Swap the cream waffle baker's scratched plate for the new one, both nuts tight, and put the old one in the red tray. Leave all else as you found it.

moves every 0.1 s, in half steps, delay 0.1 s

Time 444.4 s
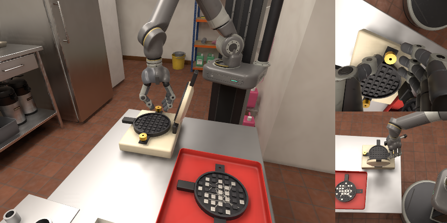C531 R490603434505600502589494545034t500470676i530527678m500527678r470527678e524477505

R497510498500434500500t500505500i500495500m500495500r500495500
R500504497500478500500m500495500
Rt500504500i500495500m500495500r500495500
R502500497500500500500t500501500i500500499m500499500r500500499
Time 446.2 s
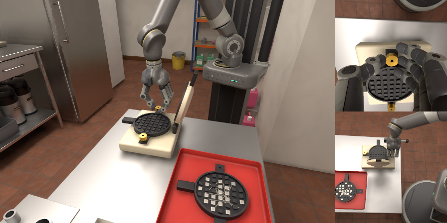C531 R489604435505600498588494453023t500477675i530518677m500524678r470518677e529474501

R502500501502604501500
R502500501500600500500
R502500501500598500500
R502500501500598500500
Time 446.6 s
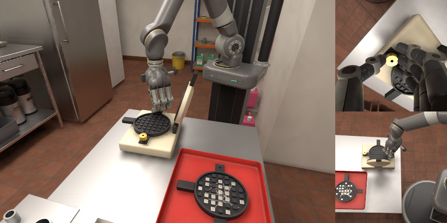C531 R490604435502600495529495404023t500477675i530518677m500524678r470518677e536471496

R503500500502598501500
R501500498502596501500e520492485
R501500498500596500500
R501500498500598500500
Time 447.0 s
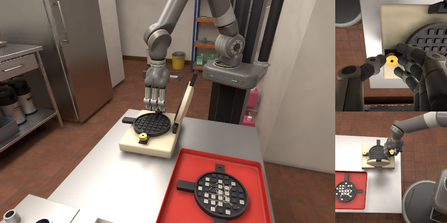C531 R490604435498600496455495411023t500477675i530518677m500524678r470518677e541470493

R501500498502598501500
R501500498502596501500
R501500498500596500500
R500500500500598500500
